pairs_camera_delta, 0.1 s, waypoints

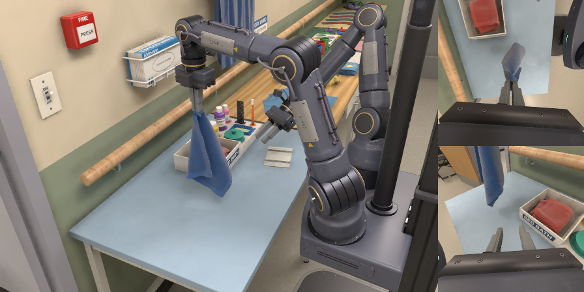R 153 -31 1371, -71 71 -1, -44 -43 79, 34. L -64 -115 1126, 4 86 50, 79 28 -55, 4. Base. Camera 830, -4 -86 -50

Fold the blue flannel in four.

R: position x=-1 y=+2 z=-1 rotation rx=+0.0 ry=-1.8 rz=+0.0 grip=-1 | L: position x=+14 y=-16 z=+3 rotation rx=+0.0 ry=-0.7 rz=-0.4 grip=-4 | base forward=+0 left=+0 turn_left=+0.0
